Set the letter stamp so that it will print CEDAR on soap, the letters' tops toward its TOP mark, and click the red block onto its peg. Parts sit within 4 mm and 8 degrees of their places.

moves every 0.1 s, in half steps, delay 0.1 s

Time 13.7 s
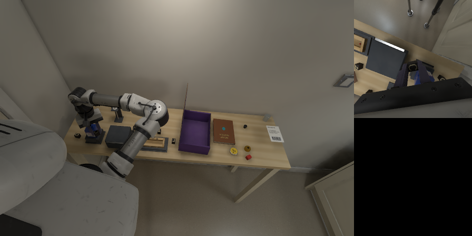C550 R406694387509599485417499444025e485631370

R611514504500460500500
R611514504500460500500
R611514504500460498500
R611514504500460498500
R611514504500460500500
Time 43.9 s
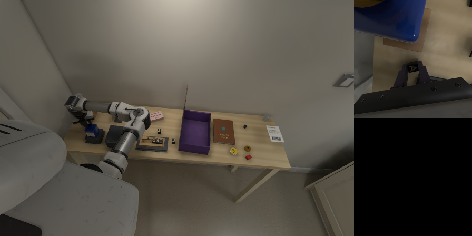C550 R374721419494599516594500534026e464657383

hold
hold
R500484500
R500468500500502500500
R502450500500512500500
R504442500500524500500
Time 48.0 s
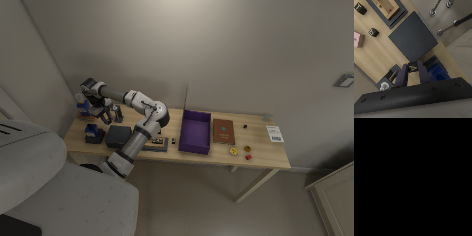C550 R415694407515599491446500416025e486633370

R525504490500540500500
R525504490500540500500
R525506492500538500500
R527506492500538500500
R527504490498540500500
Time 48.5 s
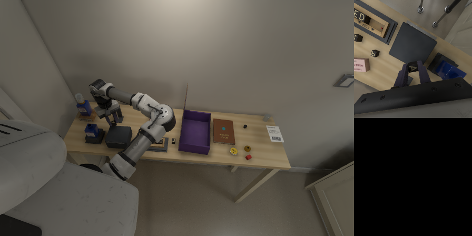C550 R422695404510599486420500441025e492632365

R527504490498540500500
R525504492500538500500
R525506492500538500500e522502478
R525504492500540500500e524504476
R527504492500540500500e524502474
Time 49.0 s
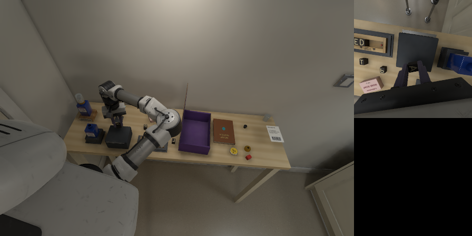C550 R429696402504598483404500473025e498632359

R525504492500538500500e524510476
R525506492500538498500e526516476
R525506492500540498500
R525504492500540500500
R525504492500540500500
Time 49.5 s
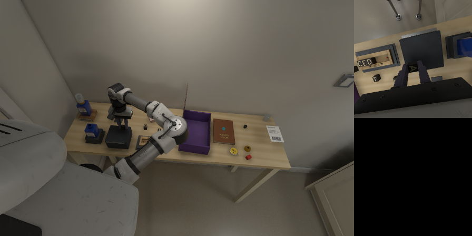C550 R436698400499598483400500509025e505634352

R527504492500540500500
R526504494500538500500
R526504494500538500500
R525506492500540500500
R527506492500540500500
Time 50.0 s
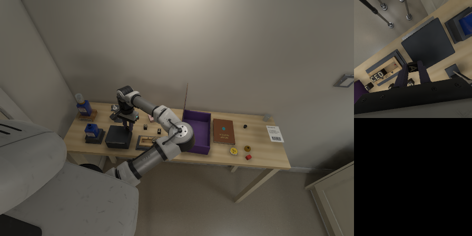C550 R443699398492598484410500543025e510633344

R526504494500536500500
R516502497500522500500
R506500500500508500500
R500500500
hold
R502500500500502500500
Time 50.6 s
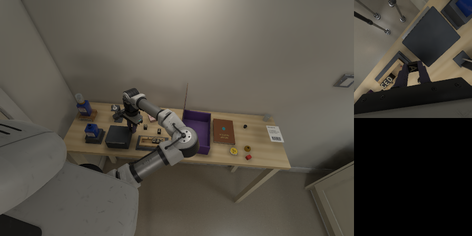C550 R447700397489598486421500561025e513632338

R510502497500516500500
R520504495500532500500
R525506492500538500500
R527506492500540500500
R528504494500540500500
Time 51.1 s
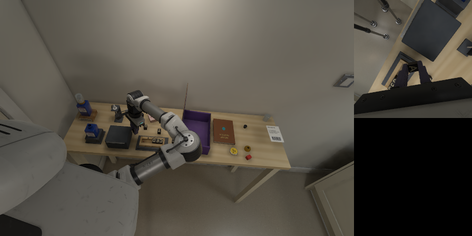C550 R451701396486598489436500577025e515631334

R528504494500540500500
R528504494500538500500
R528506494500538500500e510498469
R526506494500540500500e510500469
R528508494500540500500
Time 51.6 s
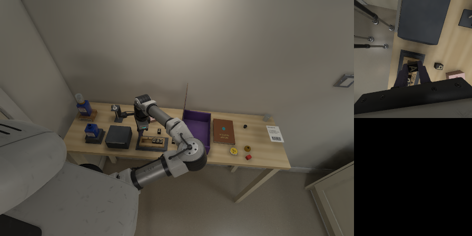C550 R459702395483598495468500595025e518629325

R532510494500540500500
R533512491500538500500
R535520491500534500500
R535528491500528500500
R526534494500518500500
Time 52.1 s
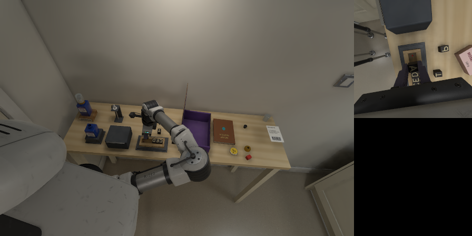C550 R467706393482598500501500600025e520628316

R514532497
R504524498
R502512500
R500506500
hold
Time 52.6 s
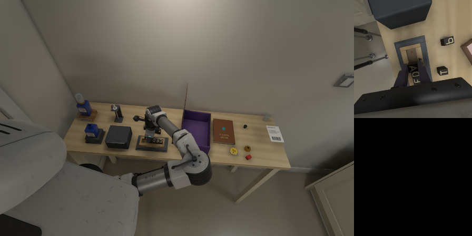C550 R470712392482598501506500600025e522631314

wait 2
R500500500
R502504502
R504506502
R502506502
R502506500
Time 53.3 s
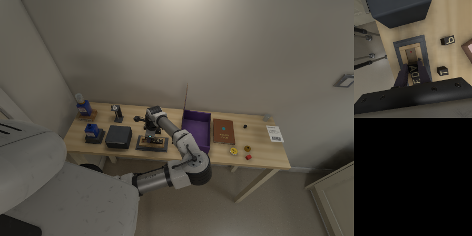C550 R470713392482598501506500600025e522631314

R500508500
R502510500
R502512500
R502510500
R502508500
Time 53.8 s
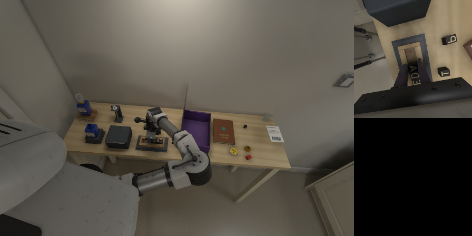C550 R471715392482598501506500600025e522632314

R504506500
R504506500
R502506500
hold
R500502500
hold
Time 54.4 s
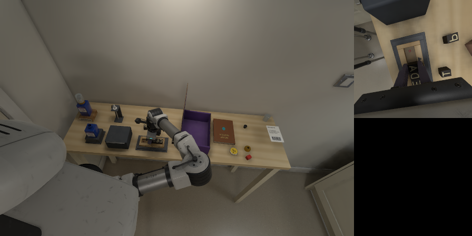C550 R472717392483598502506500600025e522633314

hold
R500502500500500500515
hold
hold
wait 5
R500486500
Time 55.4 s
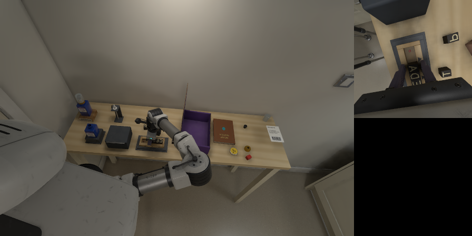C550 R472717392483598501506500600040e522633314

R500468500500498500500
R500448500500488500500
R500438500500476500500
R498442502498468500500
R496454502498464500500
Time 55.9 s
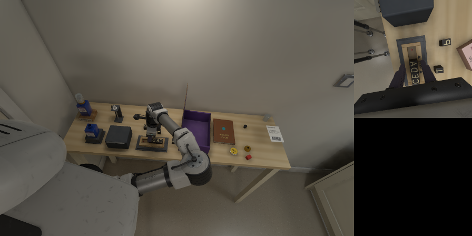C550 R471706392483598500495500600040e521629313

R494462504500462502500e499502510
R494466504500460502500e499506514
R492468507500460500500e496504522
R491470509500460500500
R489472509498462500500
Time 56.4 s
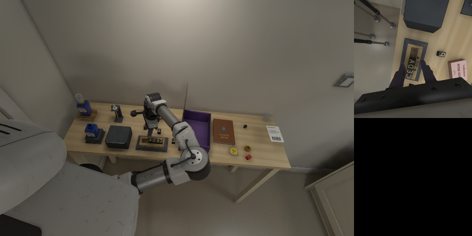C550 R470696393484598493460500592040e520629317

R489472511498462500500
R487474513500460500500
R485476515500460502500
R483478515500462502500
R483480517500462500500
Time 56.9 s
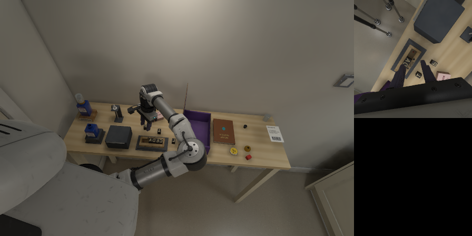C550 R466689397486598487431500572040e518628324

R481482517500460500500
R481484519498460500500
R480486522498462500500
R480488522500462500500
R480492522500460500500
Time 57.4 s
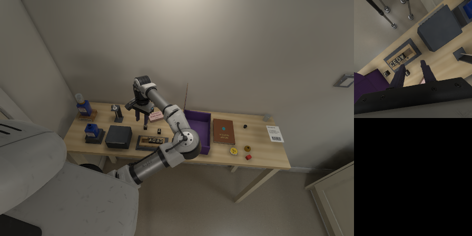C550 R461684402492598482410500543040e514628334

R478492522500460500500
R478494522500462500500
R478496524500462500500
R478498524498460500500
R478498524498460500500
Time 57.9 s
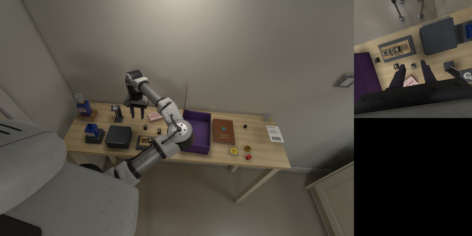C550 R455683408498598480400500509040e509629344

R480498524500462500500
R480498524500462500500
R478500524500460500500
R478500524500460500500
R478500524500462500500
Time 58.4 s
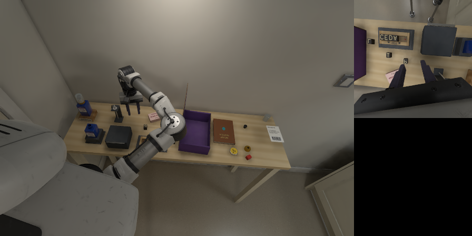C550 R449683414506598480404500473040e503630353

R478500524500462500500e470480524
R478500524500460500500e470476522
R478498526500460500500
R478500526500462500500
R478500526500462500500
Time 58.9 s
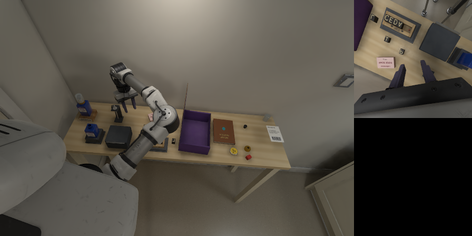C550 R443682420512598483419500441040e495628360

R478498524500460498500
R478498524500460498500
R476500526500462500500
R476500526500462500500
R478500526500460500500
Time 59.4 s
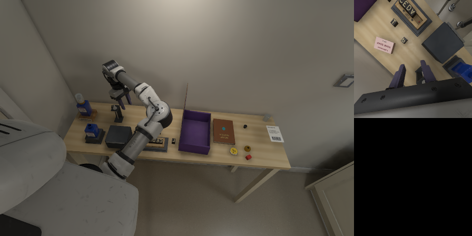C550 R437682427518598488445500416040e489629366

R476500526500460500500
R476500526500460500500
R476500526500462498500
R476500526500462498500
R478498526500460500500
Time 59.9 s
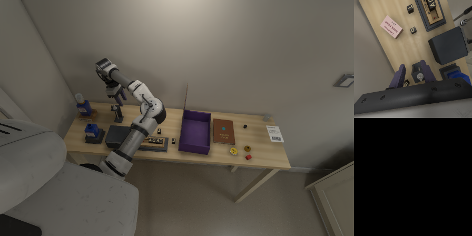C550 R431682433522597495478500402040e482629371

R478498526500460500500
R476500526500462500500
R474500526500462500500
R476500526500460500500
R476500526502460500500
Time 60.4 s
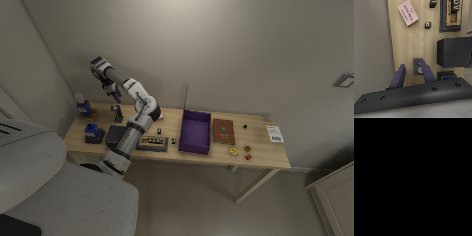C550 R425682440523597503514500401040e476630375

R476502526502462500500
R474504526500460500500
R474506526500460498500
R476508526500462498500
R476510526502462500500
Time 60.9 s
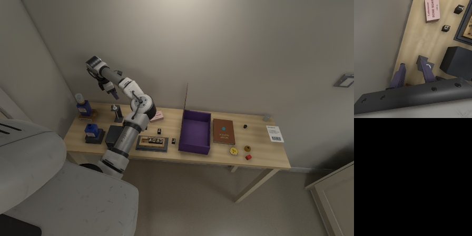C550 R418683447521597511548500412040e472631377

R476512524502460500500
R476514524500460500500
R476516522500460500500
R480516522500464500500
R487510513502478500500
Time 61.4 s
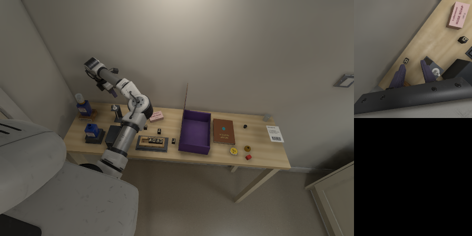C550 R412686453516597518576500435040e468634379

hold
R500500500500498500500
hold
hold
R492510507500484500500
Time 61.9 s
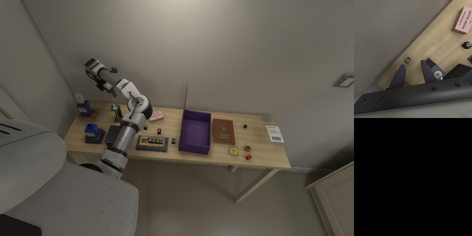C550 R411687454515597520580500440040e467635380

R483520513500468500500
R481528515500462500500
R483528515502462500500
R485528513502460500500
R487530511500460502500
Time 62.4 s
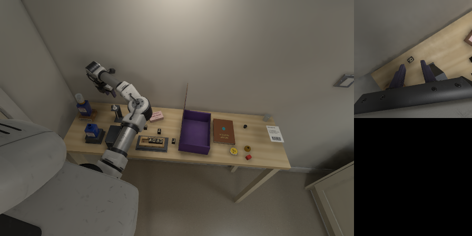C550 R407693458509597524594500465040e467638381

R489536511500460502500
R491542509500462500500
R490550507502468500500
R492554505502474500500
R494548502500484500500
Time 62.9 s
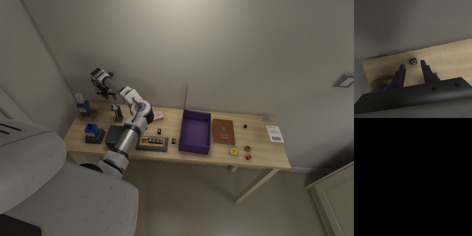C550 R404704460501597526600500497040e469644381

R498538500
R500524500500498500500
R500514500
hold
hold
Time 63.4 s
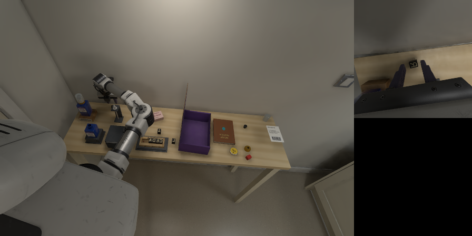C550 R404711460500597526600500503040e469649381

hold
R500514500
R500528498500498500500
R498540498500496500500
R500542500500496500500
R500532500
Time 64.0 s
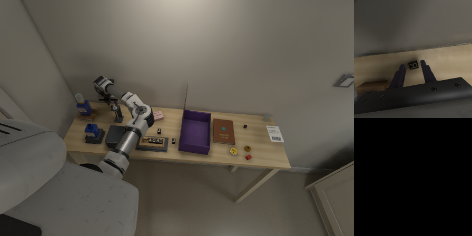C550 R404716460499597526600500504040e469652382

R500518500
hold
hold
R500500500500500500460
hold
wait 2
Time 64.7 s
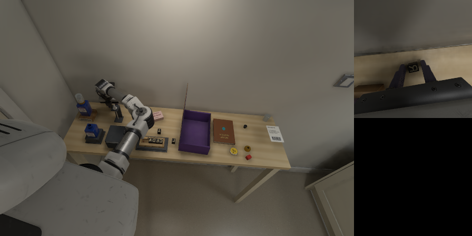C550 R404721460499597526600500505040e469654382

hold
hold
hold
hold
R500484500
R500466500500502500500
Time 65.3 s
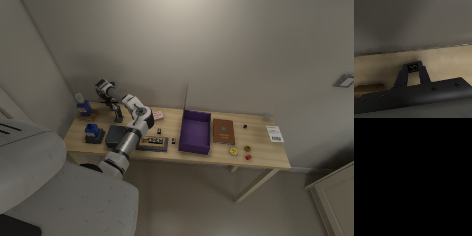C550 R404721460499597526600500505025e469654382

R500444500500512500500e498476500
R502434500500522500500e496474500
R502436500500532500500e488466503
R504448500500538500500e486470503
R506458498500540500500
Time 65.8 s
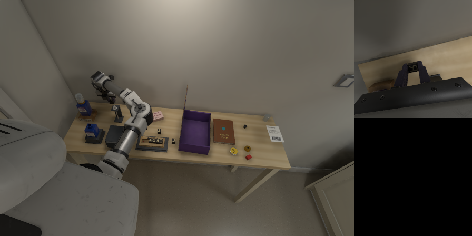C550 R404706460503597526599500487025e468648382

R508462497500540500500
R508462495500538500500
R508464493500538498500
R509466491500540498500
R511466489500540500500
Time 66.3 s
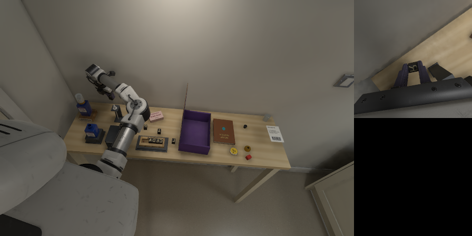C550 R406696459512597523588500453025e465641382

R513466487500540500500
R515468487500540500500
R515470485500540500500
R519472483500538500500
R521472480500538498500
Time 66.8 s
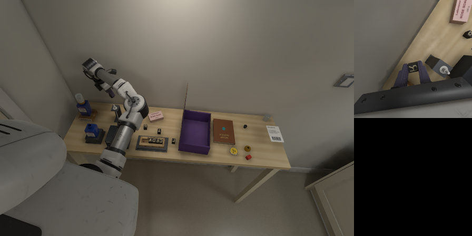C550 R410688455519597517566500425025e463636382

R520476478500540498500
R520480476500540500500
R524480476500540500500
R524482474500540500500
R524484472500540500500
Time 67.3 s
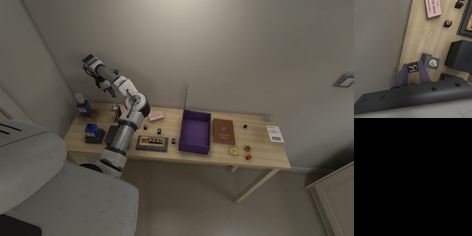C550 R416682449524597509535500406025e465632380

R524488472500540500500
R526488472500538500500
R524490472498538500500
R526492472498540500500
R524496470500540500500
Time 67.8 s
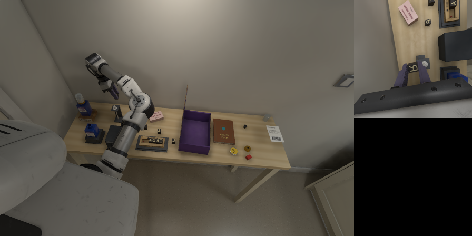C550 R422679442526597500500500400025e470630378

R526496470500540498500e523486484
R526496470500540500500e519474483
R526496472500540500500e523478480
R524496470500538500500e525488482
R524496470498538500500
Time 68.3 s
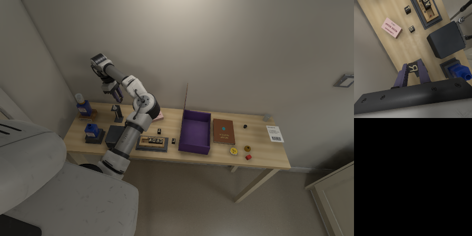C550 R428678434524597491464500407025e475625373

R524496472500540500500
R524496472500540500500
R524496470500540500500
R524498470500540500500
R524498472500540500500
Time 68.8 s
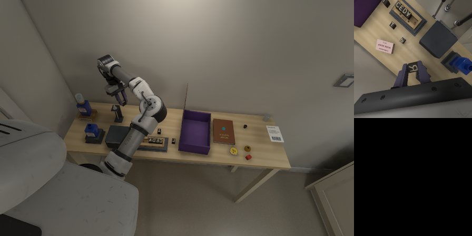C550 R435677426519597483433500425025e482624369

R524496472498538500500
R524496472498538500500
R522496472500540500500
R522496472500540500500
R524496472500540500500
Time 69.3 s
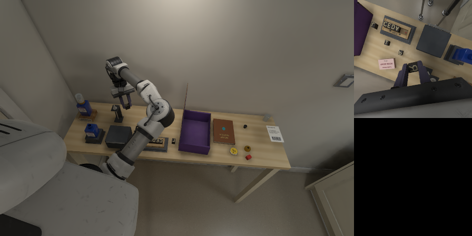C550 R441676419512597477411500454025e490622362

R524496472500540500500e532504472
R522496472500540500500e532506472
R522498472500538500500
R524496472500538500500
R524496472498540500500
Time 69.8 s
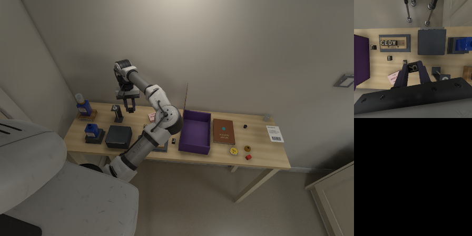C550 R447675412503597475401500488025e498622355

R524498474498540500500
R522500474500540500500
R522500472500538500500
R522502472500538500500
R522504474500540500500e527502458
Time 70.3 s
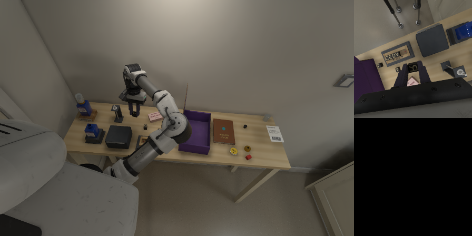C550 R453675405494597475403500524025e505619344

R522508476500540500500e529510458
R522510476500540500500e527510458
R522514476498538500500e529524462
R520516476500538500500e529530464
R519520481500540500500
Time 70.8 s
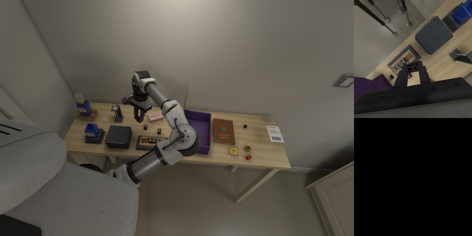C550 R459678398485597478418500557025e512621333

R517522481500540500500
R515526483500540500500
R513526485500536500500
R509518491500522500500
R504506496500508500500
